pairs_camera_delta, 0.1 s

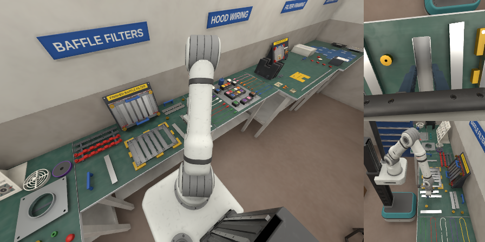R 67 33 893, 0 64 76, -83 42 -36, 29. Base. Camera 769, 0 -64 -77

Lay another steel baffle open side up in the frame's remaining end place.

position x=-45 y=+14 z=-19 rotation rx=-0.1 ry=-0.1 rz=+0.1 grip=-5
